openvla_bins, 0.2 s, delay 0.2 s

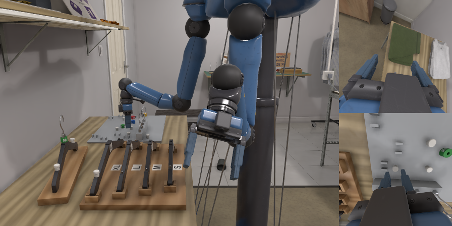R -228 66 1552, 2 97 26, -23 -24 94, 31. L 89 118 605, -23 90 -38, -97 -25 -1, 94. Base. Camera 528, -2 -97 -25

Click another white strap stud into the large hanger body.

128 138 131 128 128 128 75 128 128 128 128 128 128 255 128 128 128
